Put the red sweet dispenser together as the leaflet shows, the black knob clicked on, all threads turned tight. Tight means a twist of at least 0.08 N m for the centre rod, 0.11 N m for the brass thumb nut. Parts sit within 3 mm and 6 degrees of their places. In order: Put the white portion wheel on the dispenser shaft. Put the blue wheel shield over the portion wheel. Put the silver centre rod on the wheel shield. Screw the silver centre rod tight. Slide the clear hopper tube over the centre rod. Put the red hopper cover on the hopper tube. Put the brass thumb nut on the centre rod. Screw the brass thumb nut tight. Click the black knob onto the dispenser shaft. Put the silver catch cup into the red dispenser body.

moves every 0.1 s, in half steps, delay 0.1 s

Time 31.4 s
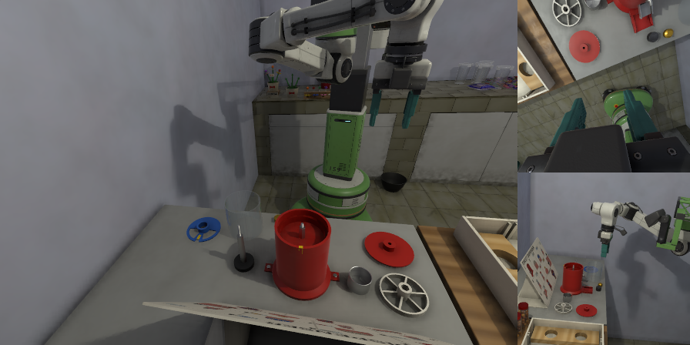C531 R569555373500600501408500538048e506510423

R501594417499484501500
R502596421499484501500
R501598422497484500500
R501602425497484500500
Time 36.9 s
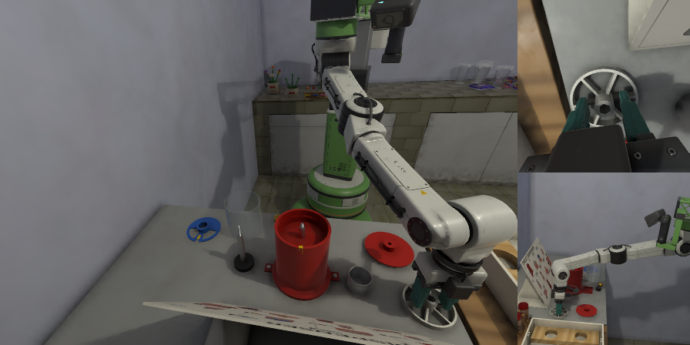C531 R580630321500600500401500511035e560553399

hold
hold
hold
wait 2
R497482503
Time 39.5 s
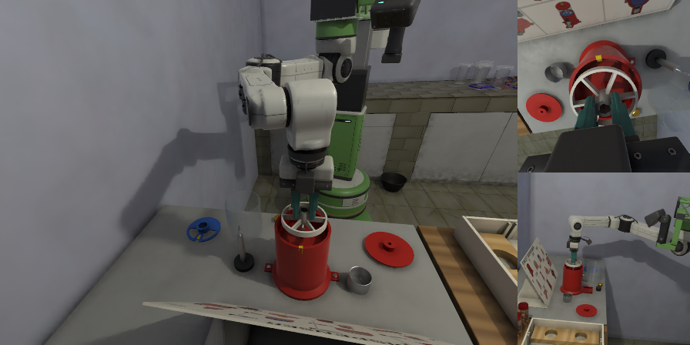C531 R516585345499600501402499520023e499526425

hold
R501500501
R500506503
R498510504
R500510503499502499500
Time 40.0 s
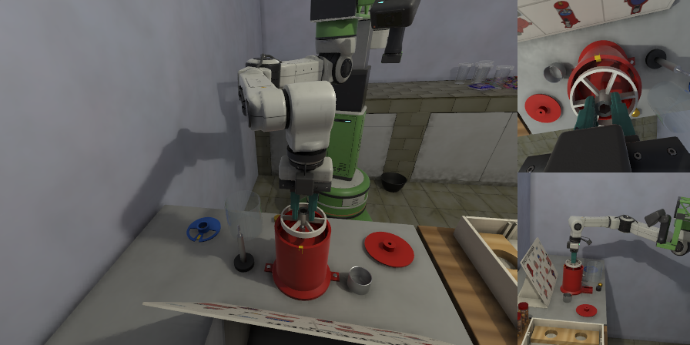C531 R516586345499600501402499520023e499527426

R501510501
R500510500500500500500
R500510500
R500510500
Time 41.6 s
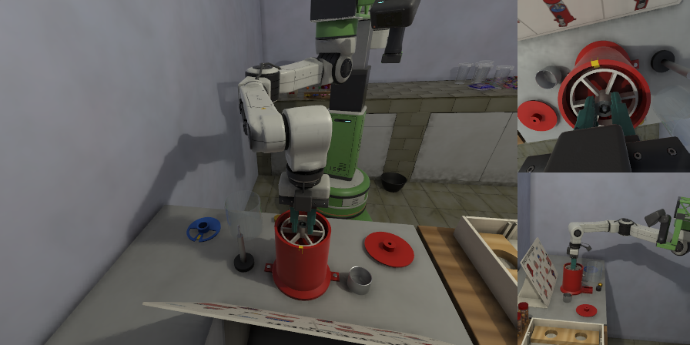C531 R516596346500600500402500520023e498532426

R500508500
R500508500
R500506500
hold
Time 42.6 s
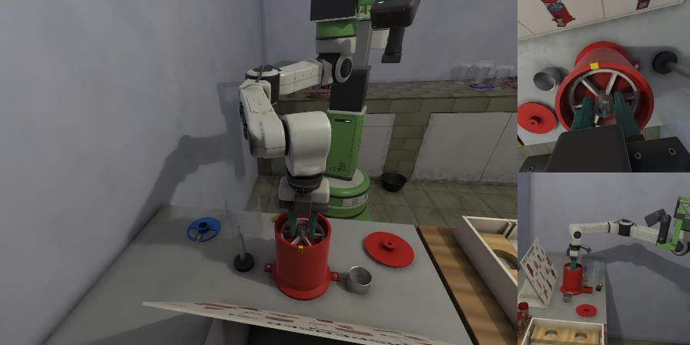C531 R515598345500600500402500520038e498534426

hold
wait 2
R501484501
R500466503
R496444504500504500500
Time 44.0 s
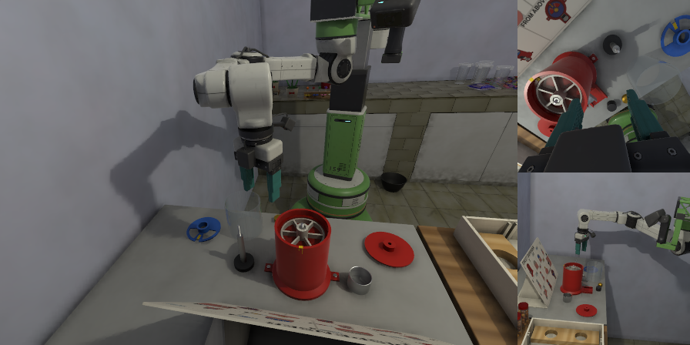C531 R488580362500600500434500575064e484523446

R409532555501584501500
R413540554501584501500
R416550554500584500500
R416558554499582501500
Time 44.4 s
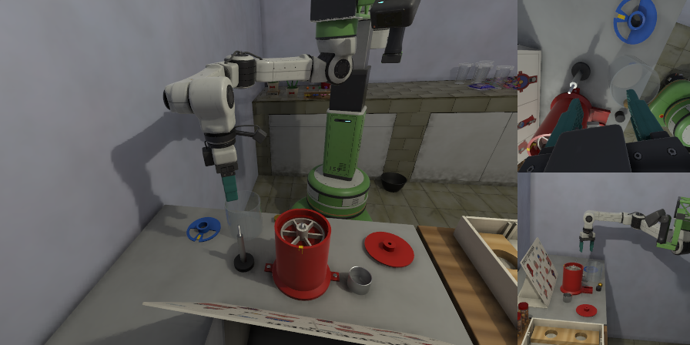C531 R469587374500600500490500600064e479527457

R418564553500580503500
R422574549501574501500
R429580544500564500500
R442580538500550500500
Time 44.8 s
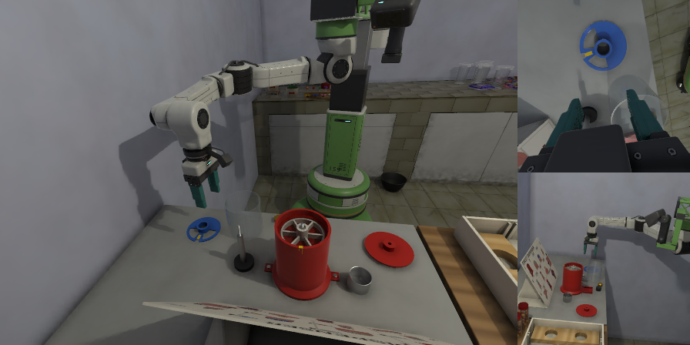C531 R451602385500600501546499589064e477536463

R455574528499536501500
R475558515499520501500
R490540507501510501500
R496518501
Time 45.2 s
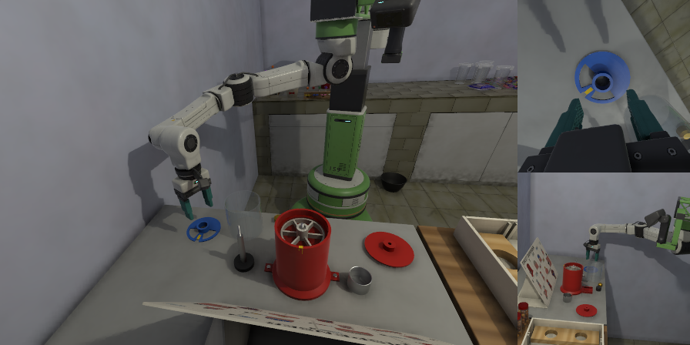C531 R443617390500600500566500575064e478543463

hold
R500498503499500501500
R501498501
hold
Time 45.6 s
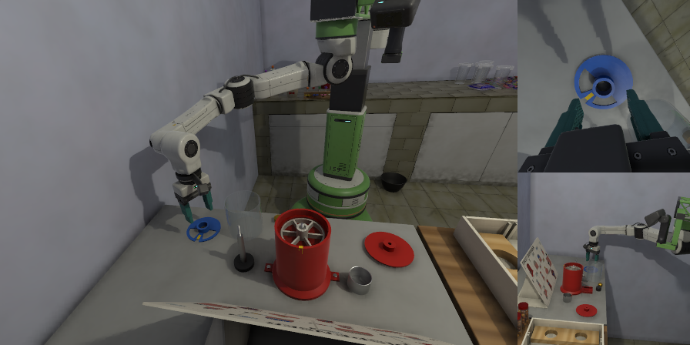C531 R443618390500600500567500575064e478543463

hold
hold
R500508500
R500520500
R501534499
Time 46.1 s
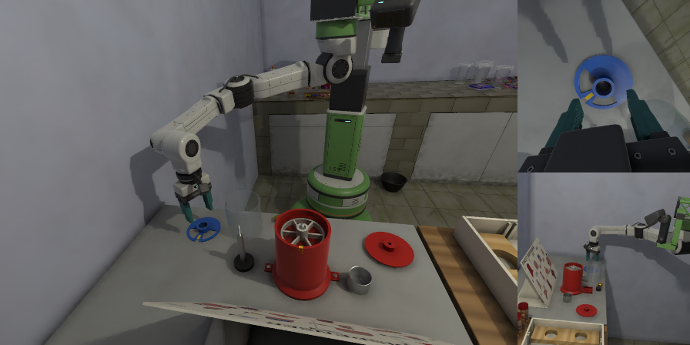C531 R443620390500600500567500575064e478545463

R500542500
R500546500
R500544500
R500534500500498500500
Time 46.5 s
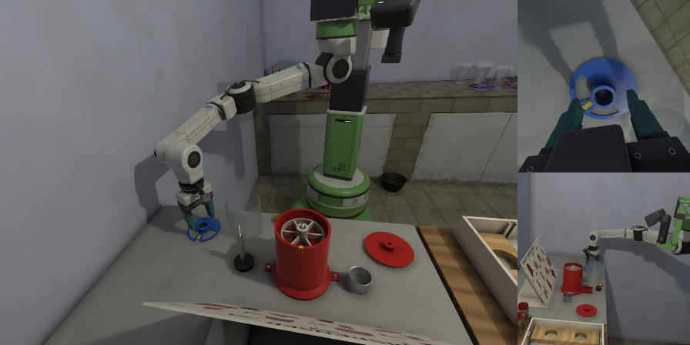C531 R443629390500600500567500575064e479550461

R501522501
R500510500
hold
hold
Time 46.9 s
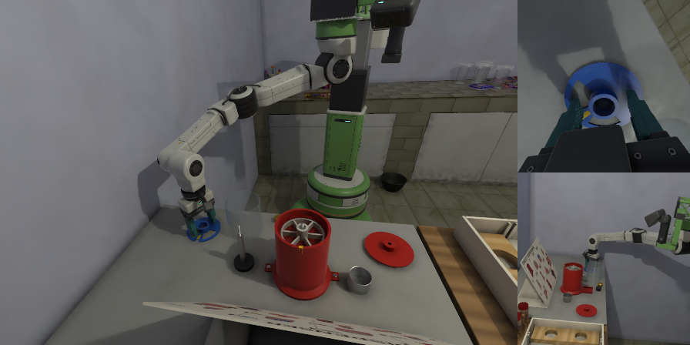C531 R443633390500600500566500575064e480552460

hold
R500498500500500500460
R500498500500500500460
R500498500500500500460
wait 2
R500500500500500500460
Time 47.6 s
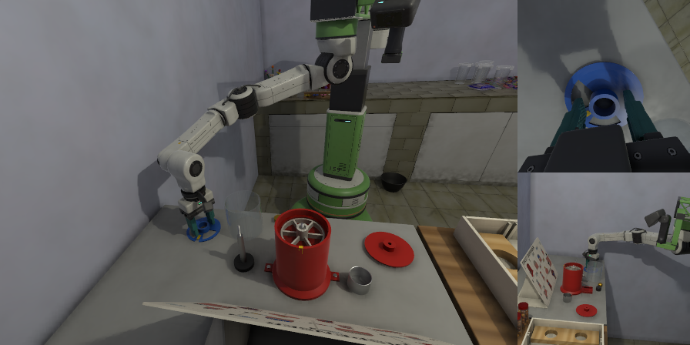C531 R443633390500600500566500575046e480552460

R500500500500500500460
R500500500500500500490
R501500501500500500490
R501500501500500500490
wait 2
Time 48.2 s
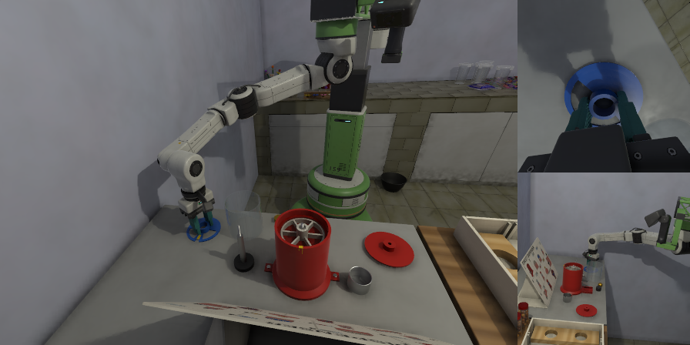C531 R443633390500600500566500575039e480552460

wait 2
R500482500
R500460500
R500428497
R502406493
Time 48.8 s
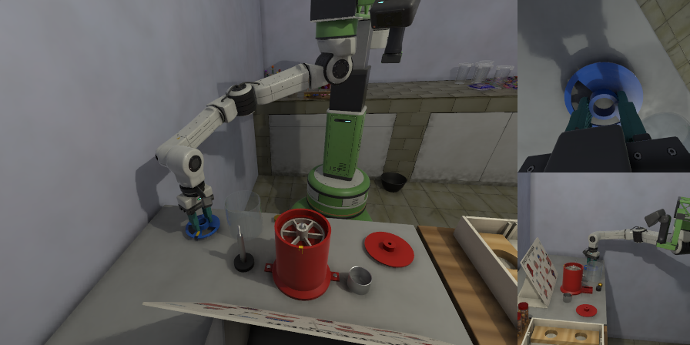C531 R443625390500600500566500575039e479547462

R505388487
R508382482
R514380474
R519384465
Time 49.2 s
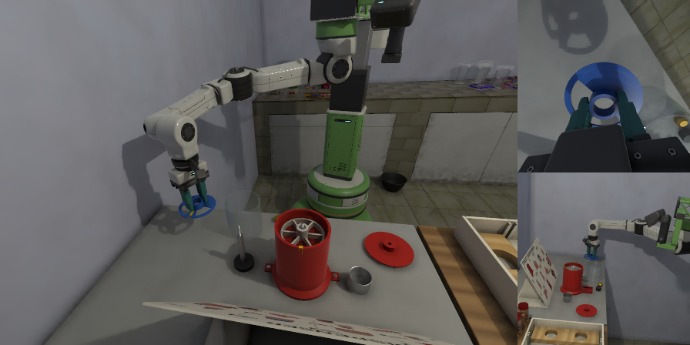C531 R445600386500600500566500575039e478534461

R528390454
R536400445500502500500
R550414431
R563430424
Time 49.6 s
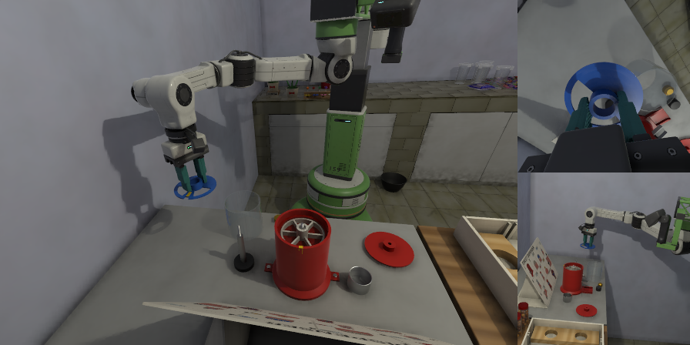C531 R453579374500600500567500575039e482523451

R576452420
R586472422
R596492429
R602506437
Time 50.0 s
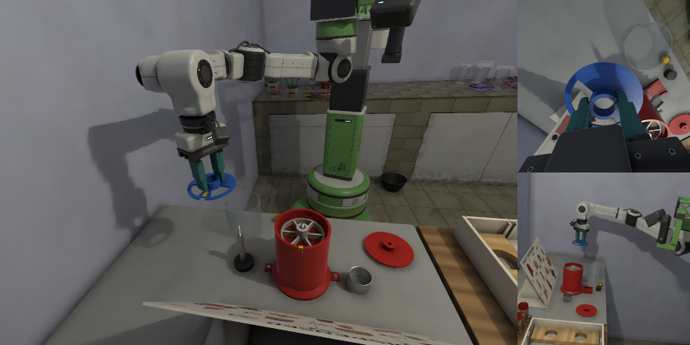C531 R471572358500600500567500575039e490519437

R608520445
R610530454
R610536465
R610540474
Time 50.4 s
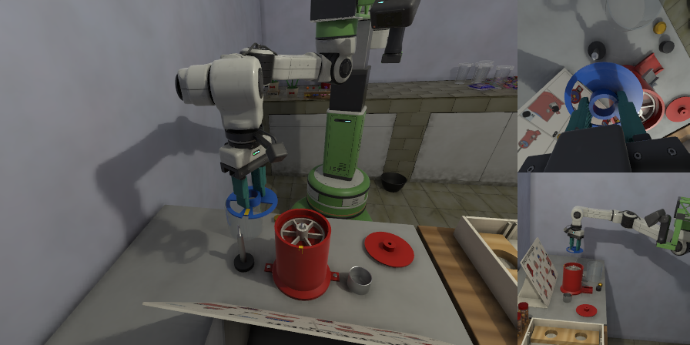C531 R495578348499600500567500575039e496521430

R602542483e513526482
R591542492
R564534498
R538524503
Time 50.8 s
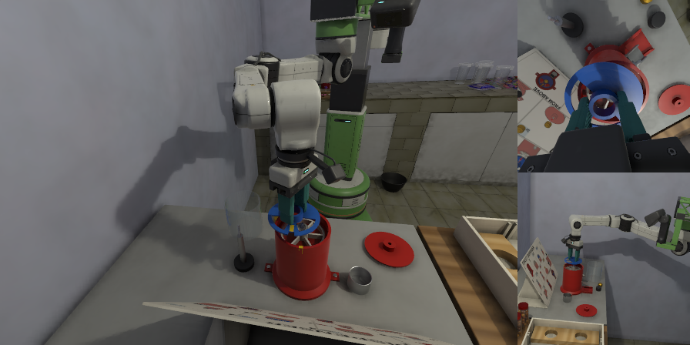C531 R514586345500600500566500575039e499526426

R516512502
hold
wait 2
R501502501
R501506501501500499500
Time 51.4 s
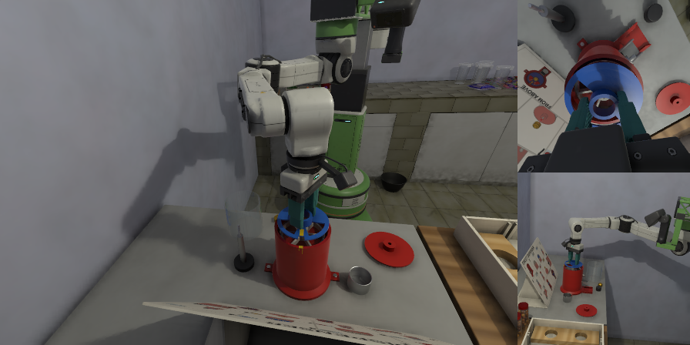C531 R516588345500600500566500575039e499527426

R501508501503500497500
R501508501504500496500
R500510503504500496500
R499510501503500497500
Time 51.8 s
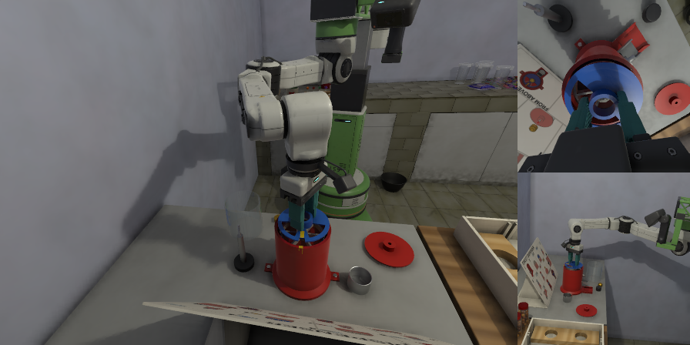C531 R516590346502600503566497575039e499529425

R500508500
R499508499
R499508499
R500508500
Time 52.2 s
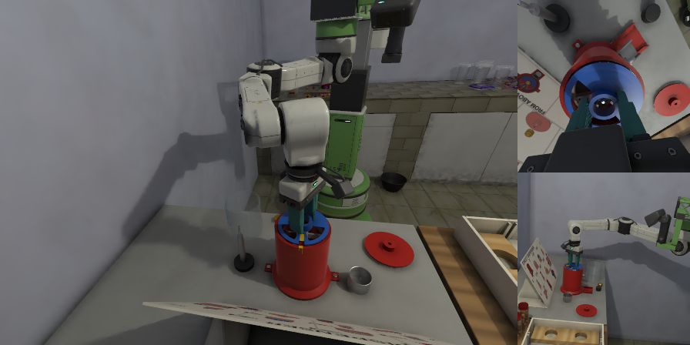C531 R516592346503600504566495575039e500530425

R500508500497500503500
R499508501496500504500
R500508503496500504500
R500508500497500503500
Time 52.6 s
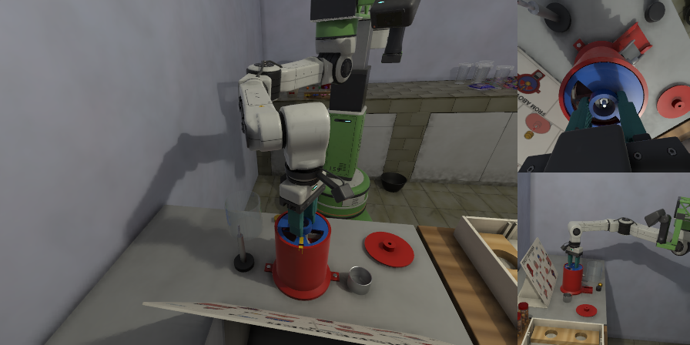C531 R516594346501600501566498575039e499530426

R500510500
R501510501
R501506501
hold
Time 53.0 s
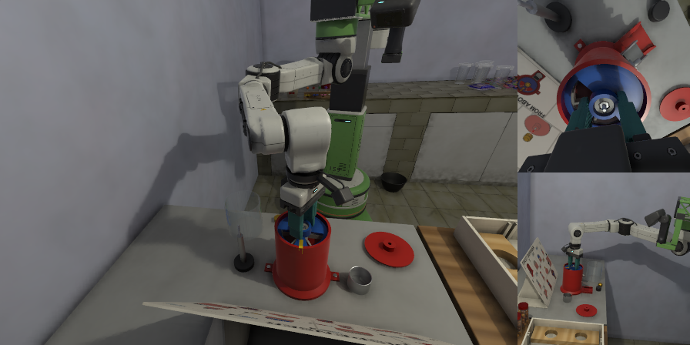C531 R516596346500600500566500575039e498531426

hold
R500502500500500500515
hold
hold
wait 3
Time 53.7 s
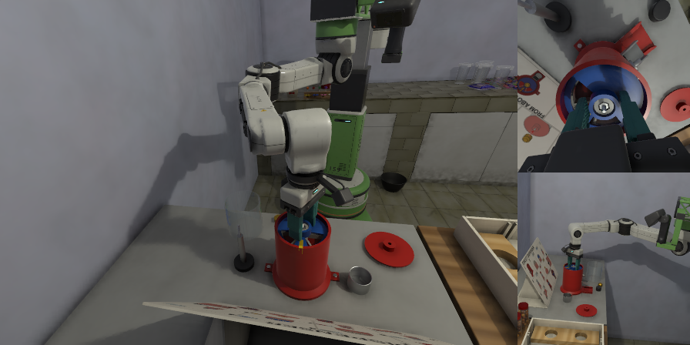C531 R516597346500600500566500575054e498532426

hold
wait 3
R500482500
R500466500500498500490
R491454503500488500500
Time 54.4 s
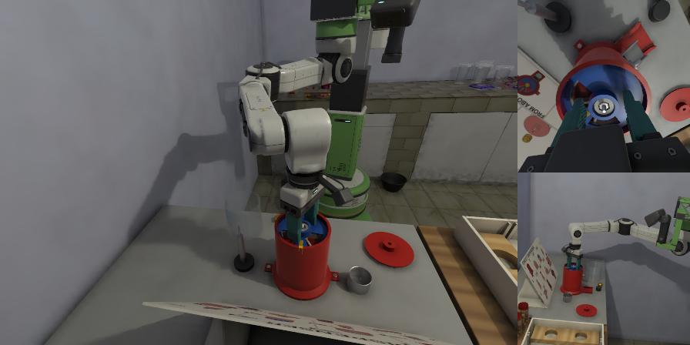C531 R515594346500600500566500575054e498530426

R477452508500476500500
R454460513500454500500
R436476516500434500500
R430490516500424500500
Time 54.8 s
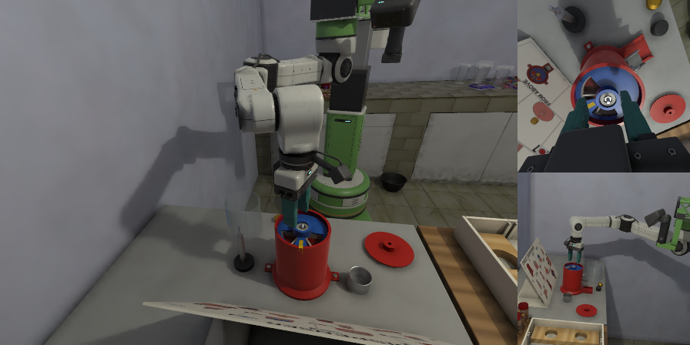C531 R509586348500600500545500589044e496526430

R436498516500420500500
R439506516501416499500
R439510516500416500500
R439514516500418500500
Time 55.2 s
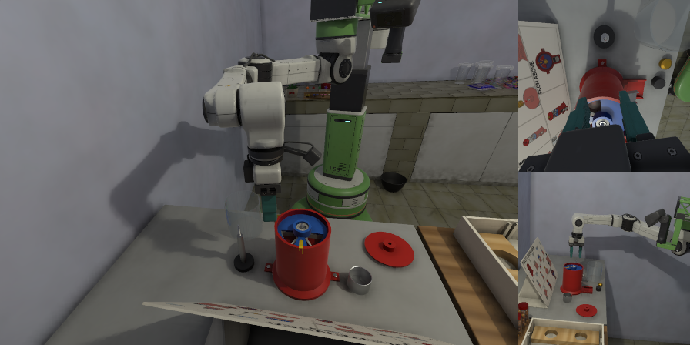C531 R494586351500600500486500599044e492527434

R439518516500420500500
R441528517500428500500
R450536514500440500500
R467534509500462500500
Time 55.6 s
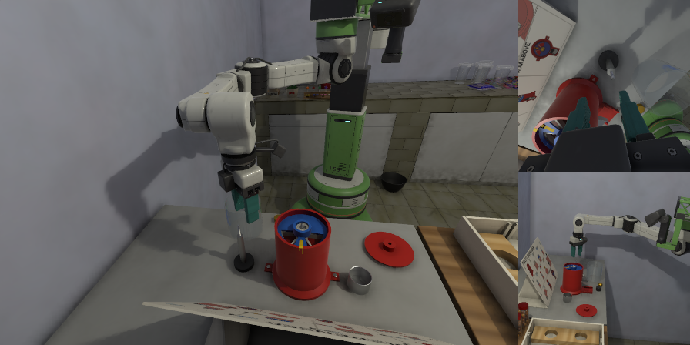C531 R482591354500600500436500577044e490531436

R484528504500480500500
R496516501500490500500
hold
R500498500
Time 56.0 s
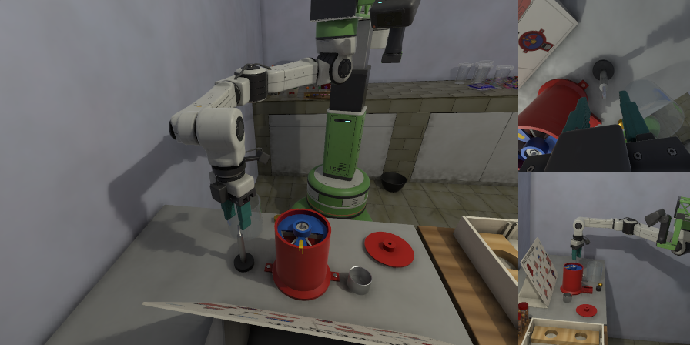C531 R478596355500600500425500566044e490533436

hold
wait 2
R500510500
R500520500
R500534500
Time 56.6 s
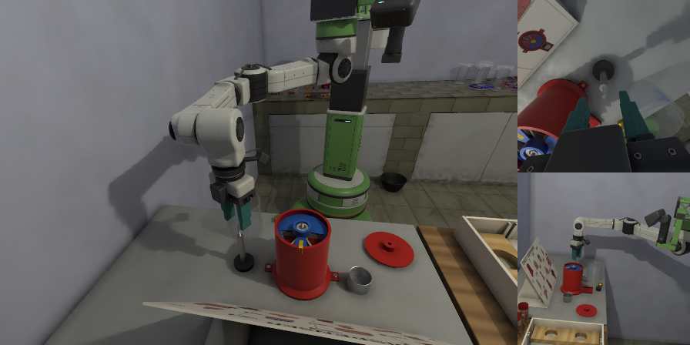C531 R478597355500600500425500566044e490534436

R500544500
R500550500
R501552501
R501550501
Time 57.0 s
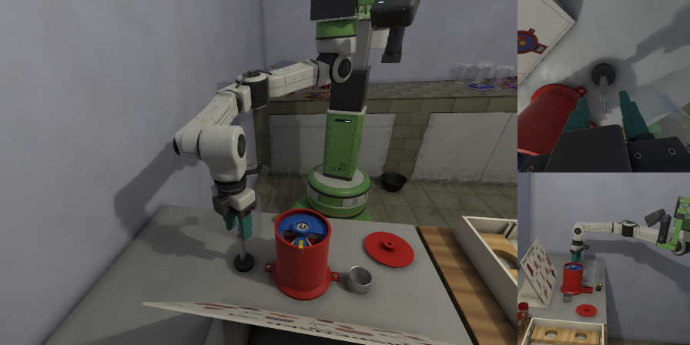C531 R478607355500600500425500566044e491540436

R500546500
R500534500
R500522500
R500510500
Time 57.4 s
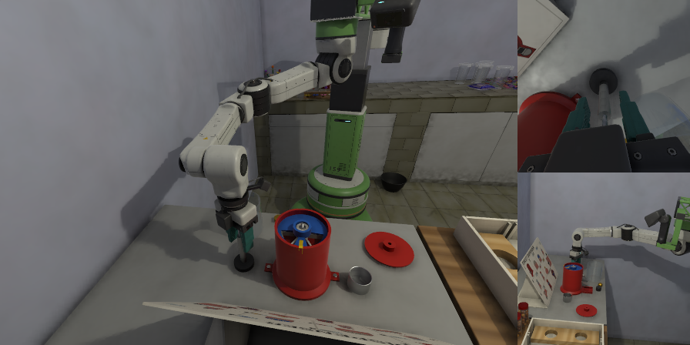C531 R478616355500600500425500567044e492544435

hold
hold
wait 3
R500498503
hold
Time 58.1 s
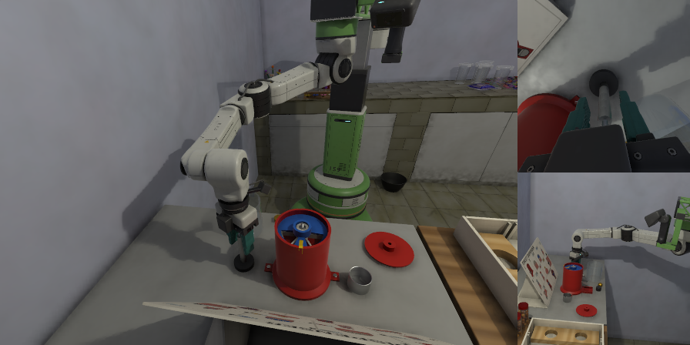C531 R478617355500600500425500566044e492544435

R500498500
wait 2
R500498500500500500460
R500500500500500500460
R500500500500500500460
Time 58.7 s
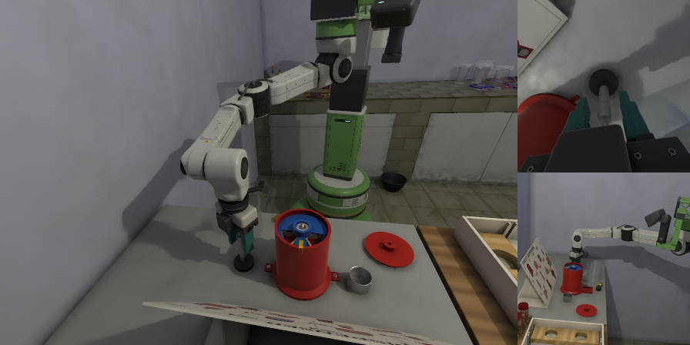C531 R478617355500600500425500566044e492544435

hold
hold
R500498500500500500466
hold
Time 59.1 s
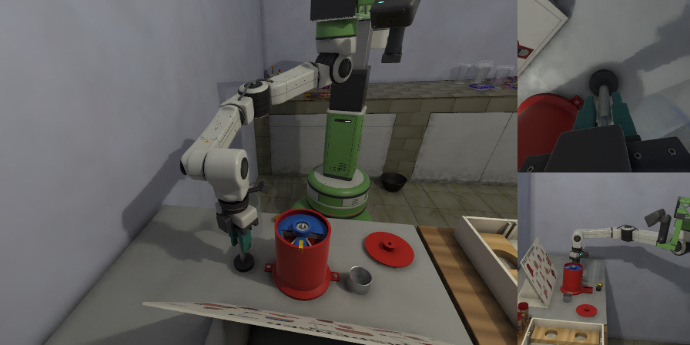C531 R478617355500600500425500566016e492544435

hold
hold
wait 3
R501484501
R501464501
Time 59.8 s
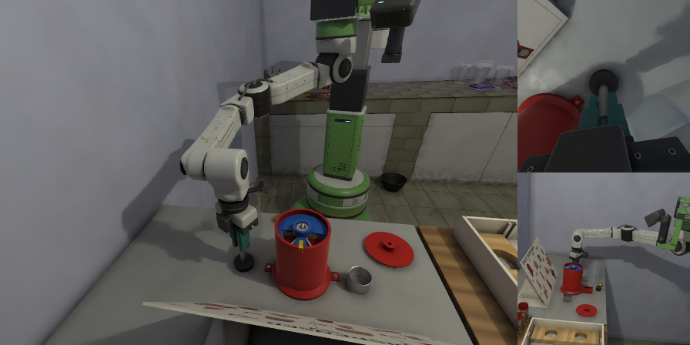C531 R478616355500600500425500566015e492543435

R503438503500496500500
R508420506500492500500
R521402513500486500500
R533392521500480500500
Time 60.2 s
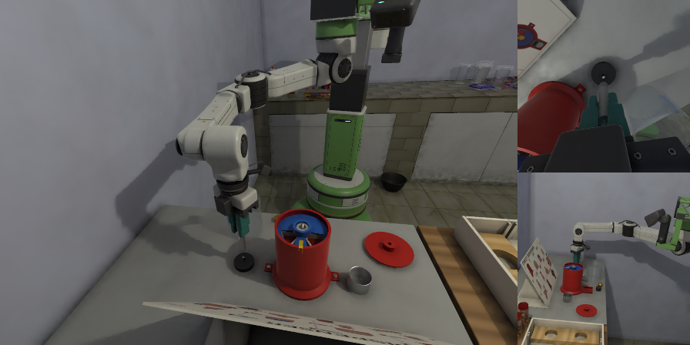C531 R480599356500600500421500562015e489534438

R546392525501474499500
R557396523501470499500
R572406515501468499500
R583416504501468499500
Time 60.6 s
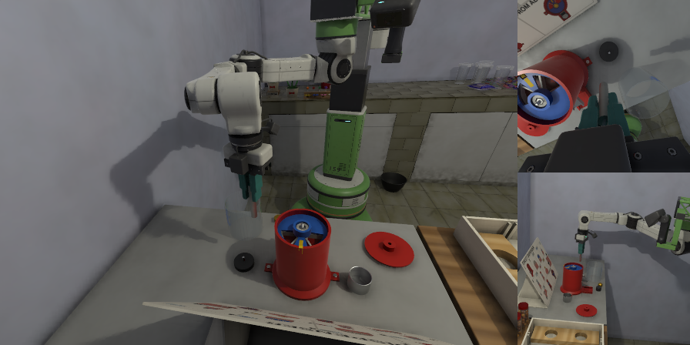C531 R492577361500600500410500544015e486522443

R590440482501470499500
R590466459500472500500
R575498440500478500500
R557518435500484500500
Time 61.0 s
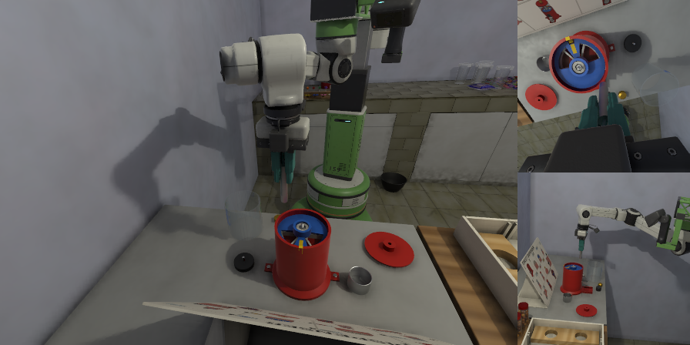C531 R510569353500600500403500525015e494517433

R534526449500490500500
R518522469
R506512486
R502504496
